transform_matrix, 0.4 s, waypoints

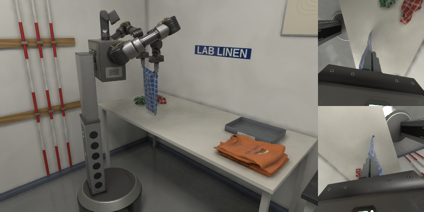R 419 -91 437, 5 7 -100, -100 0 -5, 2. L 421 168 438, 6 -7 -100, 100 0 6, 2. Base. Camera -388 -1642 736, 45 83 -32, 88 -47 1
right matrix: 0.004 -0.999 0.054 0.419 -0.997 0.000 0.074 -0.091 -0.073 -0.055 -0.996 0.437; gripper: 0.002
left matrix: 0.003 0.998 0.058 0.421 0.998 0.001 -0.067 0.168 -0.067 0.058 -0.996 0.438; gripper: 0.002
base: 0.000 0.000 0.000

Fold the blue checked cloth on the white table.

right matrix: 0.003 -0.999 0.054 0.419 -0.997 0.001 0.073 -0.091 -0.073 -0.054 -0.996 0.437; gripper: 0.000
left matrix: 0.003 0.998 0.057 0.421 0.998 0.001 -0.067 0.168 -0.067 0.057 -0.996 0.438; gripper: 0.000
